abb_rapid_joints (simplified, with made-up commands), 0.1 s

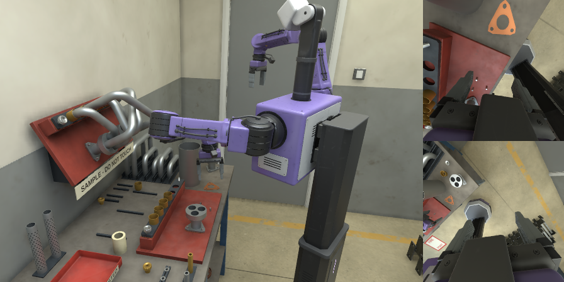R joints 169 2 -19 90 30 -94 9, 468 -379 1267, 0 0 -100, 0 -100 0, 94. L joints 94 33 68 114 -63 -87 58, 382 85 920, -12 4 -99, -72 -69 6, 87. Torso joints 819. Base. Camera -348 932 1523, 61 -71 -36, -75 -66 2
T_ROB_R: MoveAbsJ [168.9,2.3,-19.2,90.2,29.6,-93.9,8.6], v10, fine, tool0;
T_ROB_R: g_MoveTo 94.0;
T_ROB_L: MoveAbsJ [94.3,33.3,67.6,114.0,-62.9,-87.5,57.9], v10, fine, tool0;
T_ROB_L: g_MoveTo 87.5;
Set_torso [819.0];
Set_base [0.0,0.0,0.0];

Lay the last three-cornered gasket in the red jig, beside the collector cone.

T_ROB_R: MoveAbsJ [168.9,2.3,-19.2,90.3,29.7,-93.8,8.5], v10, fine, tool0;
T_ROB_L: MoveAbsJ [88.3,24.8,70.2,104.3,-69.8,-85.0,45.2], v400, fine, tool0;
Set_torso [820.1];
Set_base [0.1,0.0,0.0];
